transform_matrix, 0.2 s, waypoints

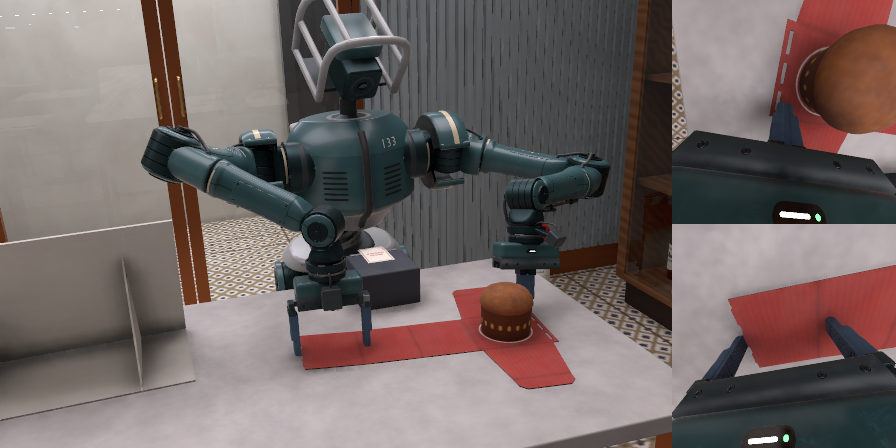R 466 -169 15, 6 -1 -100, 8 100 0, 110. L 466 199 16, 27 -13 -95, -13 -99 10, 0. Base. Camera 1455 -385 571, -92 22 -32, 25 97 -6
right matrix: -0.995 0.078 0.064 0.466 0.078 0.997 -0.006 -0.169 -0.065 -0.001 -0.998 0.015; gripper: 0.110
left matrix: 0.955 -0.133 0.266 0.466 -0.101 -0.986 -0.132 0.199 0.280 0.099 -0.955 0.016; gripper: 0.000
base: 0.000 0.000 0.000

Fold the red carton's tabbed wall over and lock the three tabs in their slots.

right matrix: -0.970 0.135 0.204 0.467 0.137 0.991 -0.004 -0.165 -0.203 0.024 -0.979 0.024
left matrix: 0.956 -0.132 0.263 0.466 -0.100 -0.986 -0.134 0.199 0.277 0.102 -0.955 0.010
base: -0.001 0.000 -0.001
